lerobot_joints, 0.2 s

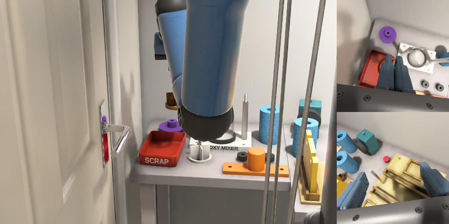R joints 19 6 103 42 -79 125, 580 -233 196, 60 49 -63, 63 -78 -1, 94. L joints 19 8 114 8 -88 168, 559 345 220, 56 4 -83, 8 -100 1, 7. Torso joints 816. Base. Camera -775 181 666, 91 13 -38, 13 -99 -1
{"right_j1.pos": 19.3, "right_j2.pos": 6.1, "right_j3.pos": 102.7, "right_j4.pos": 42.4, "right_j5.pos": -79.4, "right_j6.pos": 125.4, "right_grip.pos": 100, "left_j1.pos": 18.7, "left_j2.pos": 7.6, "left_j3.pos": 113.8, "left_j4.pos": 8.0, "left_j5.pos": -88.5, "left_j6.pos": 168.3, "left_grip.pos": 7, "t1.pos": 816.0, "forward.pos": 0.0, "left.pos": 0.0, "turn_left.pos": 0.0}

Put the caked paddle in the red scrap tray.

{"right_j1.pos": 19.2, "right_j2.pos": 6.1, "right_j3.pos": 102.6, "right_j4.pos": 42.4, "right_j5.pos": -79.4, "right_j6.pos": 125.4, "right_grip.pos": 100, "left_j1.pos": 22.0, "left_j2.pos": 3.9, "left_j3.pos": 110.3, "left_j4.pos": 7.4, "left_j5.pos": -80.9, "left_j6.pos": 168.2, "left_grip.pos": 0, "t1.pos": 816.0, "forward.pos": 0.1, "left.pos": -0.1, "turn_left.pos": 0.0}
